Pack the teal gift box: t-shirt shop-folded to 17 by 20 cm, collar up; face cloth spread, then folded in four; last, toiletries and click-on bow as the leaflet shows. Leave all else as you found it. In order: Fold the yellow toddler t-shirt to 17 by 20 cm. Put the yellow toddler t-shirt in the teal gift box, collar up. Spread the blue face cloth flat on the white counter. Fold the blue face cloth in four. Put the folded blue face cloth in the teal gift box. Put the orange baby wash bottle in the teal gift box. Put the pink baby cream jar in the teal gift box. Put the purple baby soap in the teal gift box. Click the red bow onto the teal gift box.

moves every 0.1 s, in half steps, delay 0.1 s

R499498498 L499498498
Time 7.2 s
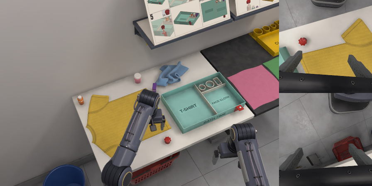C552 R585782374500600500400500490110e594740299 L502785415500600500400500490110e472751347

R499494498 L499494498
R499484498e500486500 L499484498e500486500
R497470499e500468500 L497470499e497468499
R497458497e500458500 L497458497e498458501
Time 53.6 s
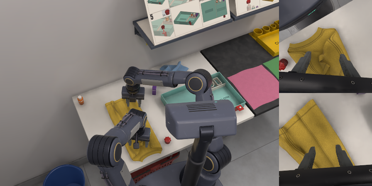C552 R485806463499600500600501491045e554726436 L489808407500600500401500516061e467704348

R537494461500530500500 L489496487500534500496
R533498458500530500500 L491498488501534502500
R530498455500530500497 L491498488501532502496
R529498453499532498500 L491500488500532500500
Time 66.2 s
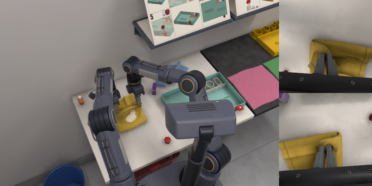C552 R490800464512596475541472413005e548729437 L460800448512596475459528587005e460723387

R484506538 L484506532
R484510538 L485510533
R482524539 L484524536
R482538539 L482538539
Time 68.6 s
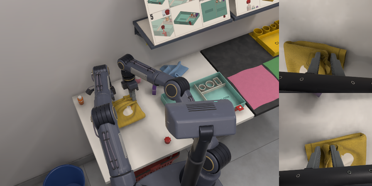C552 R482814481512596475541472413024e534748445 L452814465512596475459528587024e458741404

R500482500504500500500 L500482500503500503500
R500468500508500504504 L499468503508500504504
R500458500508500505500 L501458502510500503500
R500456500510500505504 L500456500510500505504
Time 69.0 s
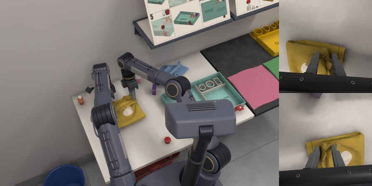C552 R481809482510597478541476412028e535745444 L452809466511597478458524588028e458739402

R504464492512500504500 L504464492511500507500
R511472479515500505504 L509472479514500508504
R521476458516500509500 L518476461516500509500e514434441
R528480438516500509504 L527480445518500508504
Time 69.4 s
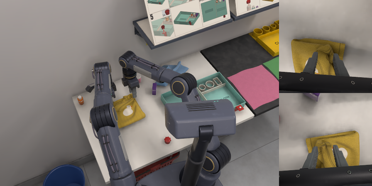C552 R483802479506599488542487410036e540736440 L453802463506599488457514589036e459730395

R537486422516500509500 L534486430517500506500
R540490417515498507500 L534490425515500507500
R527494445 L522494451
R510498481503500501500 L508498482
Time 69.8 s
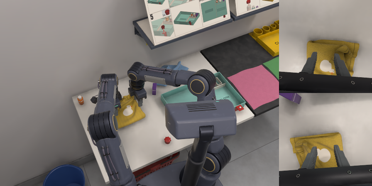C552 R490799463500600500543500410040e555719429 L460799449500600500457500590040e462715377

hold
L502500499500500500500
hold
L501498497
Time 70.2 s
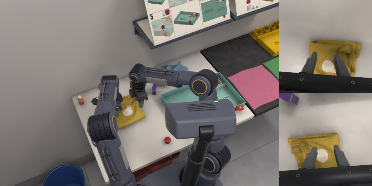C552 R490800463500600500543500410040e557718428 L460800448500600500457500590040e462714375

hold
hold
R503512490 L508510488500500500497
R506524483500500500497 L515522477
R508530480 L516528475
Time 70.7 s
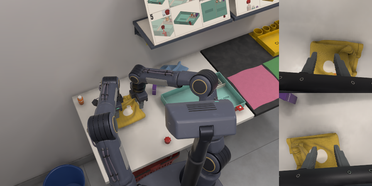C552 R491802461500600500543500410040e557718428 L461802447500600500457500590040e462713374

R506528483 L514528480
R504528488 L509528484
R505528490 L508528486
R504530492 L507530489
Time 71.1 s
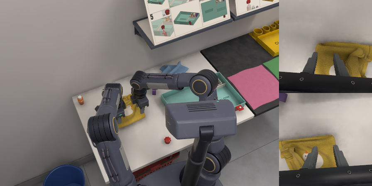C552 R492808458500600500543500410037e557718428 L463808443500600500457500590037e463713373

R504532492 L505532492
R502530495 L502528495500500500497
R501526497 L502526495
R501520497500500500497 L501522497
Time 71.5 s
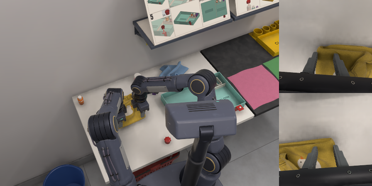C552 R492815457500600500543500410037e556719429 L464815442500600500457500590037e462714375

R501516497 L501518497
R501514497 L501512497
R501512497500500500496 L501510497
hold
